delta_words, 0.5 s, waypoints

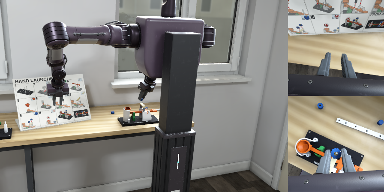R 12 557 1748, -32 91 27, 64 0 77, 23. L -449 537 1512, -15 93 34, 91 0 41, 23. Base. Camera 709, 1 30 95, 100 -5 0

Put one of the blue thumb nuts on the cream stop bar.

R right 2 down 15 away 1 tipaway 0 close 23 L right 0 B500500500
